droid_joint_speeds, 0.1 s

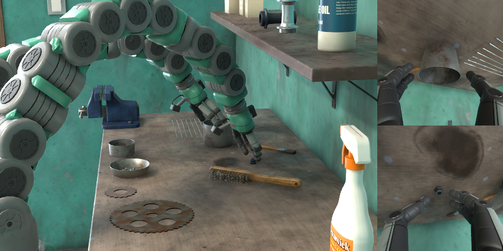R joints 17 14 -3 19 7 12 -71, 774 -397 915, 42 -10 -90, 55 82 17, 35, tips 0 -27 145, 12 25 146, -12 25 146. L joints -28 22 1 5 -1 20 -90, 870 -202 957, 50 -25 -83, 45 89 0, 104, tips 0 61 146, 12 -60 147, -12 -60 147. Camera -682 -1196 1423, 80 55 -25, 57 -82 -2

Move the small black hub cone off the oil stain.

[0.00, 0.02, 0.00, 0.00, 0.00, -0.02, 0.00, 0.78, 0.000, 0.011, 0.008, 0.000, 0.000, 0.000, 0.000, 0.000, 0.000, -0.29, 0.13, 0.19, -0.19, -0.03, 0.12, -0.11, 0.17, 0.000, 0.000, 0.000, 0.000, 0.000, 0.000, 0.000, 0.000, 0.000]
